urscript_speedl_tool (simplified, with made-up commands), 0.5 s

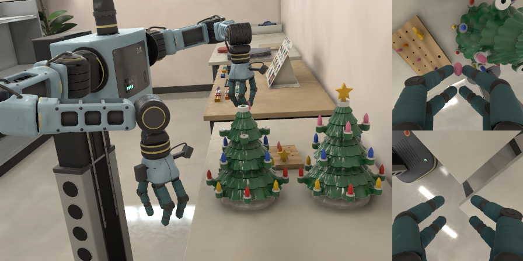R -108 443 751, 0 100 0, 66 0 -75, 38, tips 18 -27 131, 19 27 131, -19 27 131, -19 -27 131. L 122 364 1259, 1 100 0, -59 1 -81, 10, tips 19 14 131, 19 -13 131, -19 -8 130, -19 10 130. Base. Camera 1406, -3 33 94, 100 9 0

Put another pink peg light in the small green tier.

right: speedl(in_tool([-0.001, 0.000, 0.000, 0.00, 0.00, 0.00]), a=5)
right: rq_move(169)
right: set_thumb([0.000, 0.000, 0.000])
right: set_index([0.000, 0.000, 0.000])
right: set_middle([0.000, 0.000, 0.000])
right: set_ring([0.000, 0.000, 0.000])
left: speedl(in_tool([-0.020, 0.171, 0.012, 0.00, 0.00, -0.02]), a=5)
left: rq_move(255)
left: set_thumb([0.000, 0.000, 0.000])
left: set_index([0.000, 0.000, 0.000])
left: set_middle([0.000, 0.000, 0.000])
left: set_ring([0.000, 0.000, 0.000])
set_base([0.000, 0.000, 0.000])
